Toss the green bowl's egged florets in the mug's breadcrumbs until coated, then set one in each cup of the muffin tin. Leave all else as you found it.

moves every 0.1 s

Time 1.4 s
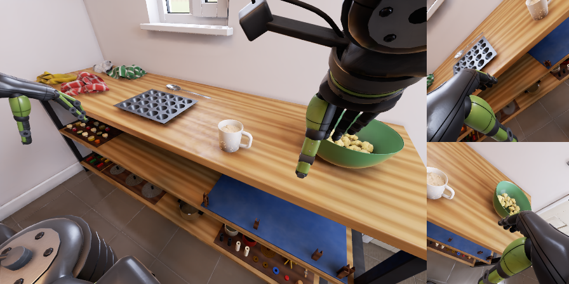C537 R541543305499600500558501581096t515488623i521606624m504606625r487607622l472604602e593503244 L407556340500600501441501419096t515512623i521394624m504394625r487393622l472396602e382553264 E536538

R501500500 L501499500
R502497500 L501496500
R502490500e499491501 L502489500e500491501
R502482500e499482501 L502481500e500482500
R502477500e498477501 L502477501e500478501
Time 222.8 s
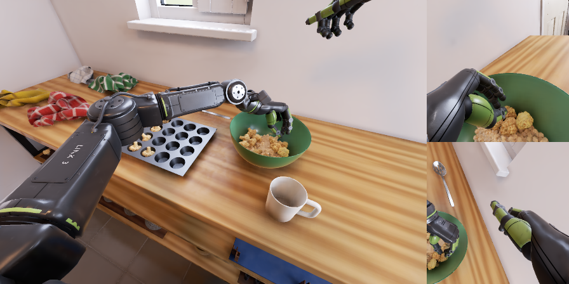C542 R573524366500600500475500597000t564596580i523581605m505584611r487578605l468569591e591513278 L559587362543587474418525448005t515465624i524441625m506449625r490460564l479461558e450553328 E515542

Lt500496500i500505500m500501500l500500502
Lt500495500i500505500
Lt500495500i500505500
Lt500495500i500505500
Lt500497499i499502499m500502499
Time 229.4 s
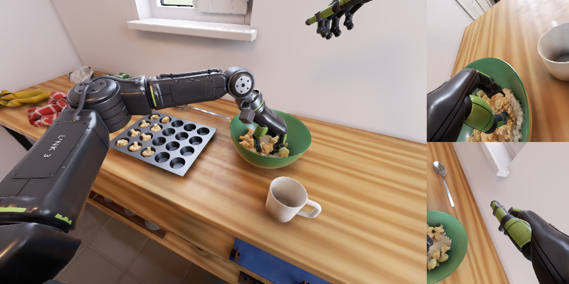C542 R573524366500600500475500597000t564596580i523581605m505584611r487578605l468569591e592513278 L542589345500600500400500508023t515474624i524435625m506437625r490458556l478459551e446544328 E515542

Lr499498499
Lm500504498
Li499507498
hold
hold
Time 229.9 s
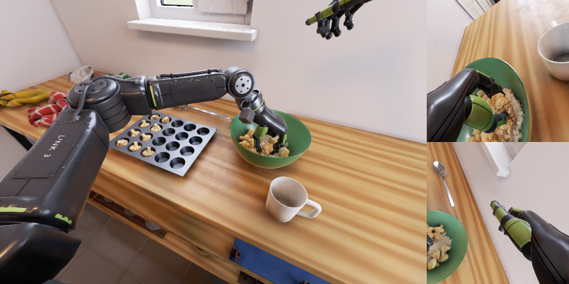C542 R573524366500600500475500597000t564596580i523581605m505584611r487578605l468569591e592513278 L542589345500600500400500508022t515474624i524435626m506437624r490457556l478458551e446544328 E515542

hold
L496495500500499500500
L492489501500497500500
L484480503500495500500e486487497
L476473505500493500500e479483495
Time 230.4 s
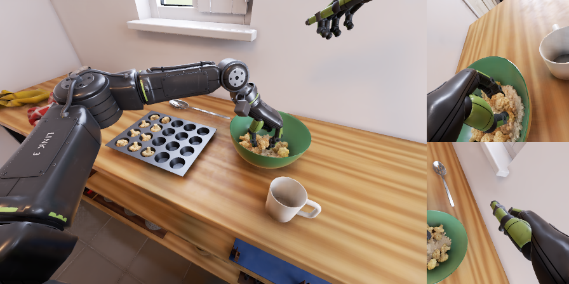C542 R573525366500600500475500597000t564596580i523581605m505584611r487578605l468569591e591513278 L539585345500600500400500504022t515474624i524435626m506437624r490457556l478458551e443541327 E515542

L468468507500490500500e472484493
L463468507499488500500e469485491
L460473509499488500500e467487489
L457481510500488500500e464492487
L454491510500488501500e463498486
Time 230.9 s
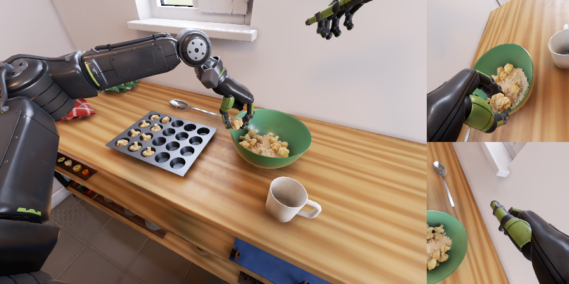C542 R573525366500600500475500597000t564596580i523581605m505584611r487578605l468569591e592513279 L516570351500600500402500480022t515474624i524435626m506437624r490457556l478458551e425533321 E515542

L451498511500488501500e463503485
L451504511500488500500e463507483
L451509511500488500500e465509482
L451513511500488500500e467511481
L451514511500488501500e469512480
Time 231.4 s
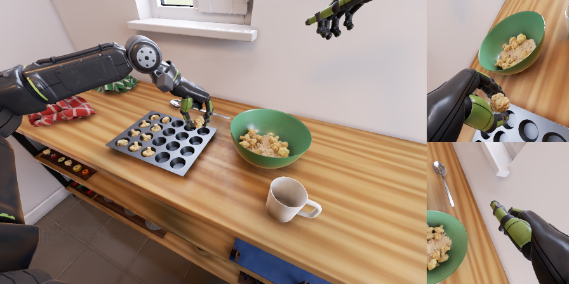C542 R573524366500600500475500597000t564596580i523581605m505584611r487578605l468569591e592513279 L491574358501600500409501460022t515474624i524435626m506437624r490457556l478458551e404537311 E515542

L452515510500488501500e473511480
L452516510500488500500
L453515510500488500500
L454516510500488501500
L460516509500489501500
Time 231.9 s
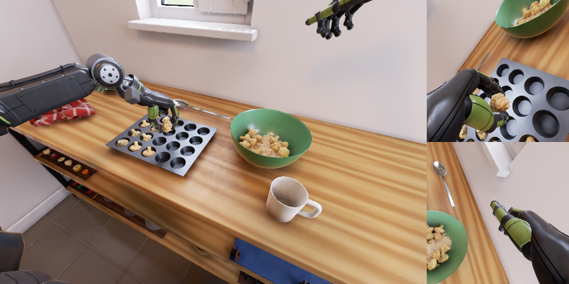C542 R573524366500600500475500597000t564596580i523581605m505584611r487578605l468569591e592513279 L462584365500600500422500438022t515474624i524435626m506437624r490457556l478458551e390544299 E515542

L469517507500492501500
L482513504500495501500
L492509501
L498504500501499500500
L500500499
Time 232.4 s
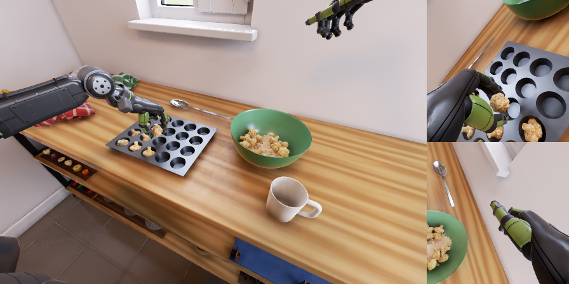C542 R573524366500600500475500597000t564596580i523581605m505584611r487578605l468569591e592513279 L455590367500600500426500433022t515474624i524435626m506437624r490457556l478458551e386547295 E515542

hold
hold
Lt501488497i499507498m500503500
hold
L502498499
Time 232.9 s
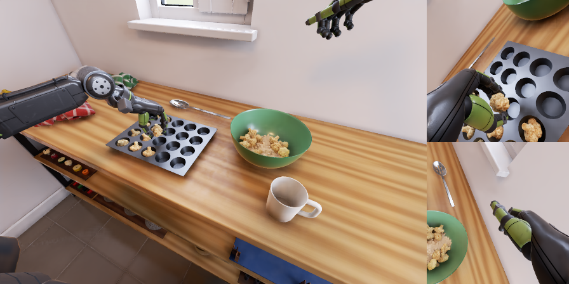C542 R573524366500600500475500597000t564596580i523581605m505584611r487578605l468569591e592513279 L455590367500600500426500433022t515473624i524435626m506437625r490457556l478458551e386547295 E515542

L503498499
L502498499
hold
hold
L500507499
L500515499500501500500t503489497i498508498m500503498
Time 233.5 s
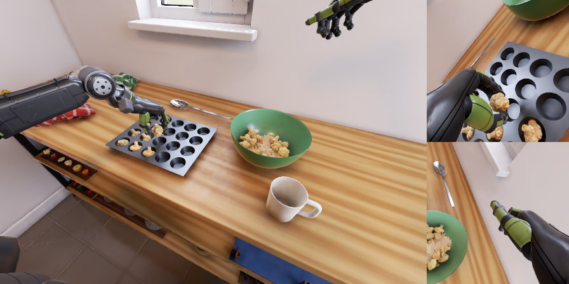C542 R573524366500600500475500597000t564596580i523581605m505584611r487578605l468569591e592513279 L455591367500600500426500433022t514473624i524435626m506438625r490457556l478458551e386548295 E515542

L500516499
L500511499t502492498i499506498m500502499
L500507498t500497499i500502499m500501500
Lt499501500i500499500m500499501
L501499499t499503500i500497500m500497500
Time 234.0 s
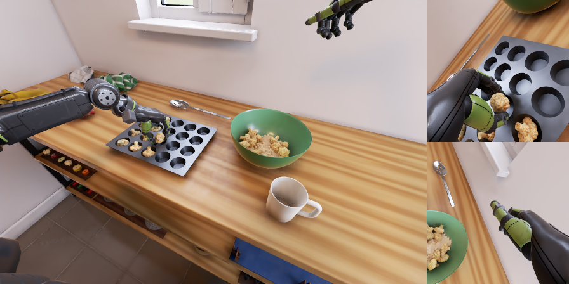C542 R573524366500600500475500597000t564596580i523581605m505584611r487578605l468569591e592513279 L455597367500600500426500433023t515474624i525434626m506437625r490457556l478458551e386549295 E515542

L501498499t499505500i500495500m500495500e502496502
L501496499t500505500i500494500m500491500r500502504l501502502
L501493499t500502500i499496500m500494500r500501503l501503503
L502491499t501500500i499499500r500502507l500501504
L505488499499500500500t501504500i499495500m500494500r500500504l500501503
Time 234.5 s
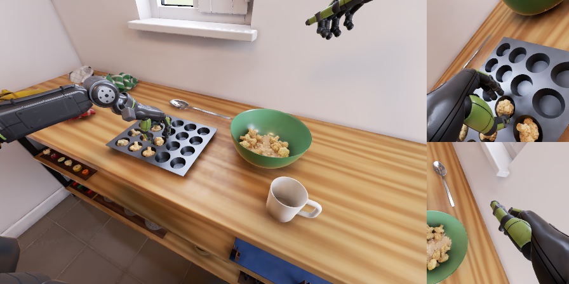C542 R573524366500600500475500597000t564596580i523581605m505584611r487578605l468569591e592513279 L455596367500600500426500433035t514479624i524428626m506429625r490458559l479461553e386548295 E515542

L513484497t501506500i500494499m500493500r500501503
L523480496498500499500r500500502l501500502
L534478495497501499500i500497500r500500502l501500502
L542479494497501499500r500500502
L546481493496500499500r500500502l500500502e525484523
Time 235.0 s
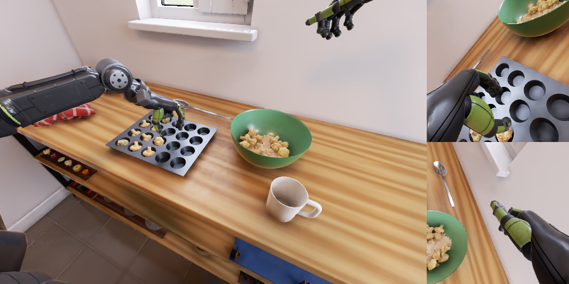C542 R573524366500600500475500597000t564596580i523581605m505584611r487578605l468569591e592513279 L470585365501600496425498434047t515484624i524422625m506422625r490459564l479461557e393544303 E515542

L547481493496500499500
L547481493496501499500l500500502
L548481492496501499500r500501501
L548482492497501499500
L548483493497501499500e535486518
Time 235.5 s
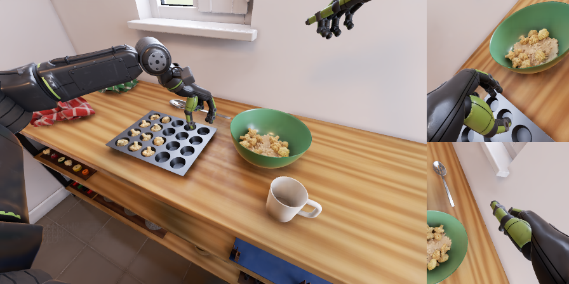C542 R573524366500600500475500597000t564596580i523581605m505584611r487578605l468569591e592513279 L493576361503599488424494435048t515484624i523422626m506422625r490460566l478461559e410536315 E515542

L547487493496500499500e538487517
L547492493496500498500e537491515
L545502493496501498500e535497513
L542511493497501499500
L537521494497501499500
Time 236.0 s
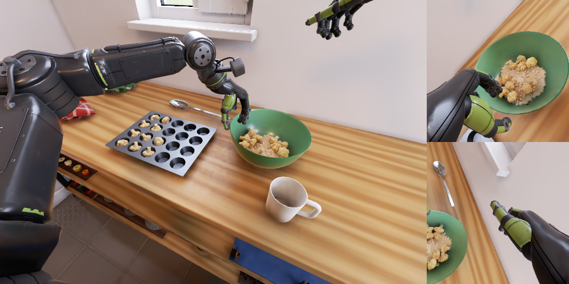C542 R573525366500600500475500597000t564596580i523581605m505584611r487578605l468569591e592513279 L521575357504598480423491437048t515484624i523422626m506422625r490460566l478461560e429532322 E515542

L534529494497500498500
L527531494497500499500
L520528494498500499500
L512520495499500499500
L505512497e504504501
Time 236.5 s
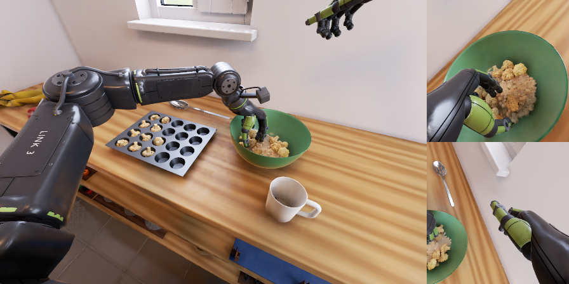C542 R573525366500600500475500597000t564596580i523581605m505584611r487578605l468569591e592513278 L534589354506597475422488438048t515484624i523422626m506422625r490460566l478461560e440540326 E515542

L501505498e502500500
hold
hold
hold
hold
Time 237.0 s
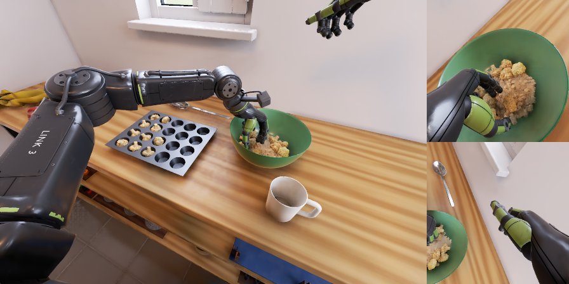C542 R573524366500600500475500597000t564596580i523581605m505584611r487578605l468569591e591513279 L535591354506597475423489438048t515484624i523422626m506422625r490460566l478461560e441539326 E515542

hold
L499499499
hold
L499499499
hold
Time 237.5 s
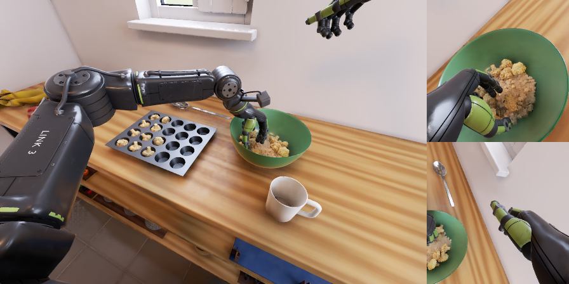C542 R573524366500600500475500597000t564596580i523581605m505584611r487578605l468569591e591513279 L535591354506597475423489438048t515484624i523422626m506422625r490460566l478461560e440539326 E515542

hold
hold
hold
hold
L505507497
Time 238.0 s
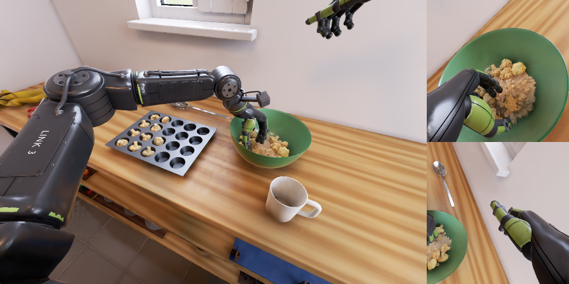C542 R573524366500600500475500597000t564596580i523581605m505584611r487578605l468569591e591513279 L535591354506597475422489438048t515484624i523422626m506422625r490460566l478461560e440539326 E515542

L509516495
L507519493
L503517494t500495500i500505500m500505500
L501512495
L500507497i500505500
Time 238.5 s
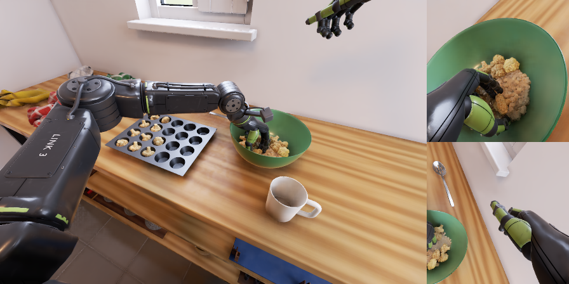C542 R573524366500600500475500597000t564596580i523581605m505584611r487578605l468569591e591513278 L538600351506597475423489438041t515481624i523425626m506426625r490460566l478461560e443543327 E515542

Lt500496500i500506500m500505500
L499501499i500505500
L499500499t500497500i500506500m500504500
Lt499497500i500506500m500504500
Lt499496500i500506500m501504500
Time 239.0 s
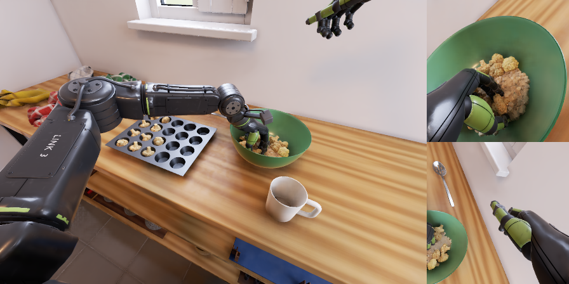C542 R573524366500600500475500597000t564596580i523581605m505584611r487578605l468569591e591513279 L538601351506597475423489438031t515478624i524433626m506431625r490460566l478461560e443543327 E515542

Lt500501500i500506500m501500500
Lt500499500i500502500m501500500
L500499499t500494499i500503499m500503499
L500497499t501489498i499505498m499505498r500500497l501500497
L499493499t501489498m499506498
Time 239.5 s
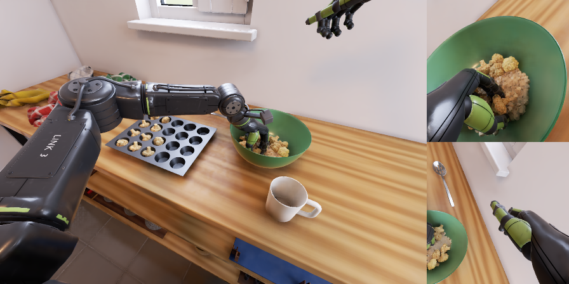C542 R573524366500600500475500597000t564596580i523581605m505584611r487578605l468569591e591513279 L538601351506597475423489438027t515477624i524437625m507432625r490460566l478461559e443543327 E515542

L499486499t501489498r500500497
L500480499m500505499r500500497l501499497e501491499
L500477499r500500497e500488498
L500477500i500505499m500505499e501489498
L500485500t501489498r500499497l500500498
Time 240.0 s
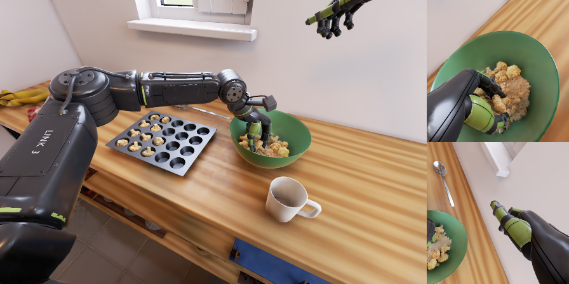C542 R573524366500600500475500597000t564596580i523581605m505584611r487578605l468569591e592513279 L538591351506597475422489438026t515476624i524437625m506433625r490460561l479460555e442538326 E515542

Ll500500498
Li499506498m500506498r500499497l500500498
Lt501488497l500499498
Lr500499498
hold
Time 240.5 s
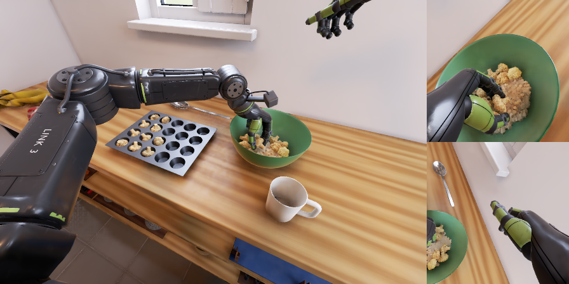C542 R573524366500600500475500597000t564596580i523581605m505584611r487578605l468569591e591513279 L538590351506597475422489438025t515475624i524438625m506433625r490459557l478459552e443538326 E515542

hold
Lr500499499l500499499
hold
hold
hold
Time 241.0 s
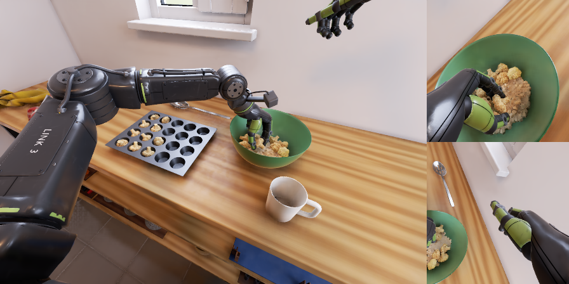C542 R573524366500600500475500597000t564596580i523581605m505584611r487578605l468569591e591513279 L538590351506597475422489438025t515475624i524438625m506433625r490458556l478458551e443538326 E515542

hold
L498494499
L495489500501500499500
L488480503502500500500
L480472506502500501500
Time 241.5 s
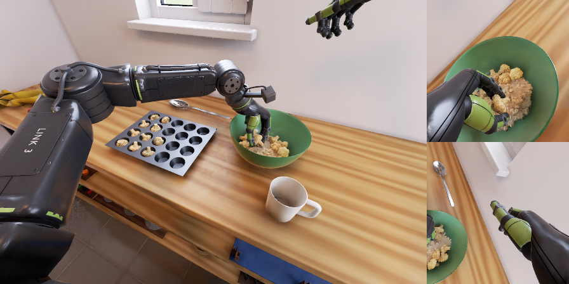C542 R573524366500600500475500597000t564596580i523581605m505584611r487578605l468569591e591513278 L535585352506597476423490438025t515475624i524438625m506433625r490458556l478458551e440536326 E515542

L474466508503500501500
L470466510504500501500e479486492
L466472512504501501500e478489492
L461480513504500501500
L458490514503500501500
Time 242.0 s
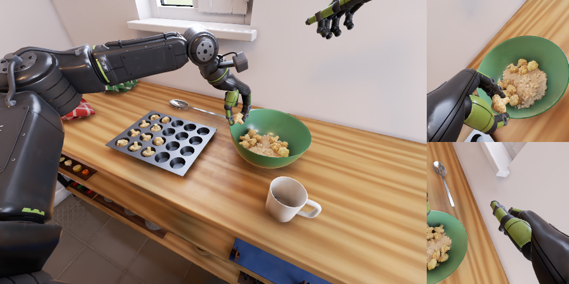C542 R573524366500600500475500597000t564596580i523581605m505584611r487578605l468569591e592513279 L518570359505598483423493437025t515475624i524438625m506433625r490458556l478458551e427531321 E515542

L456498515503500501500
L455506516504500501500
L455510516504500501500e472509489
L455513515504500501500e473509488
L455514515504500502500
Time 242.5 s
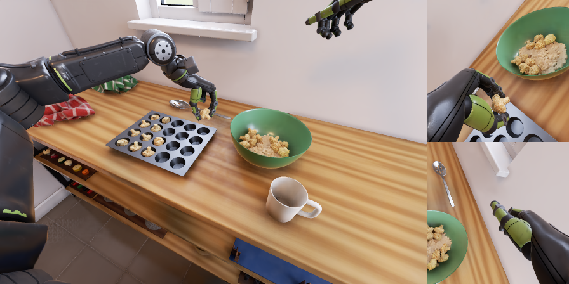C542 R573524366500600500475500597000t564596580i523581605m505584611r487578605l468569591e592513278 L496573367504599489423496437025t515475624i524438625m506433625r490458556l478458551e411536315 E515542

L456516515504500502500
L456516515504500501500
L457516515504500501500
L458516514504500501500e484510489
L465517511503500501500e487508490
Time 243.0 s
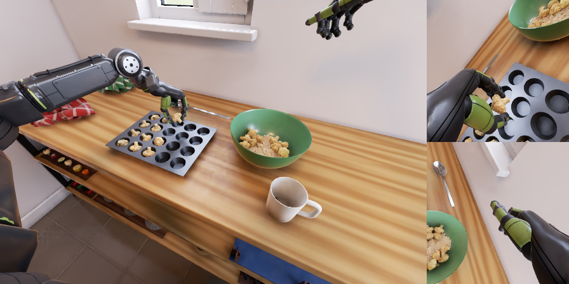C542 R573525366500600500475500597000t564596580i523581605m505584611r487578605l468569591e592513279 L471583377501600497423499437025t515475624i524438625m506433625r490458556l478458551e399543308 E515542

L474516509502500501500e492508494
L485513505502500501500e495506496
L493508502
L498503499
L500500499
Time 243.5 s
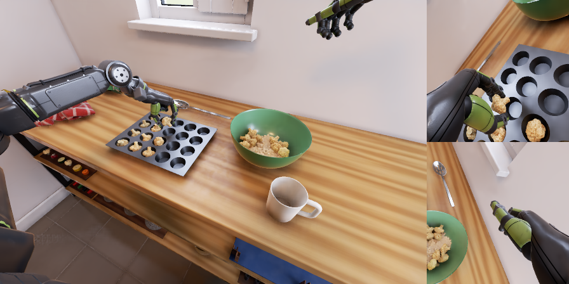C542 R573524366500600500475500597000t564596580i523581605m505584611r487578605l468569591e592513279 L460590381501600500423500437025t515475624i524438625m506433625r490458556l478458551e396546306 E515542

hold
hold
hold
hold
L502498498
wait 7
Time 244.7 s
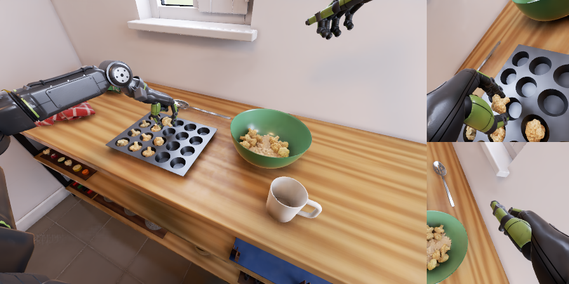C542 R573524366500600500475500597000t564596580i523581605m505584611r487578605l468569591e592513279 L461590381500600500423500436025t515475624i524438625m506433625r490458556l478458551e396546306 E515542

L501506498
L501513498
L500514498
L500511498r499499500
L501506499t500492498i499502499m500503499r500500501l500501501
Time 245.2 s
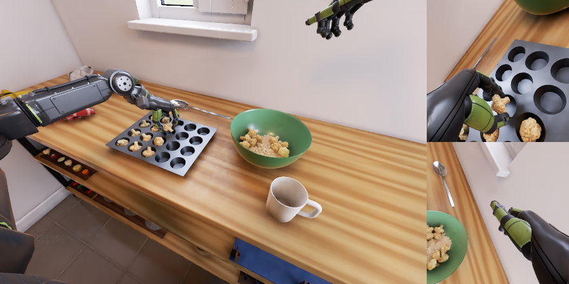C542 R573524366500600500475500597000t564596580i523581605m505584611r487578605l468569591e592513279 L461596380500600500423500436025t515475624i524438625m506433625r490458556l478458551e396548306 E515542

L501502499t500499500i500495500m500498500r500501506l501502505
Lt500504500i500490500m500494500l500501506
L500497499t500505500i500490500m500494500r500502508l501502507
L500495499t500505500m500495500
L501493499t500502500m500498500l501501503
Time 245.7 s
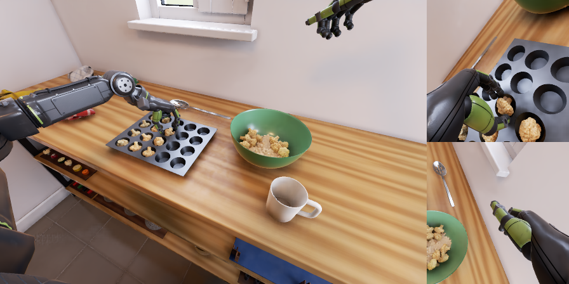C542 R573524366500600500475500597000t564596580i523581605m505584611r487578605l468569591e592513279 L461597380500600500423500436038t515480624i524427625m507426625r490460564l479461558e396548306 E515542

L503491499r500500502
L506487498t500503500i500497500m500497500
L515482497501503501500
L526478496502505502500
L539478496504507502500e519488515
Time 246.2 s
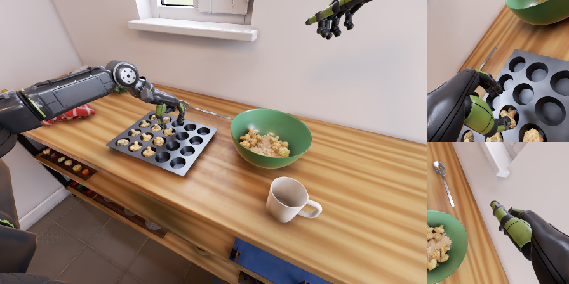C542 R573524366500600500475500597000t564596580i523581605m505584611r487578605l468569591e592513279 L465590380500600501421500439044t515482624i524424625m507423625r490460566l479461559e399546308 E515542

L547478495504508502500e524486517
L550479493504509502500e528486518
L550480493504509502500
L551480494505509502500
L550480494505509502500
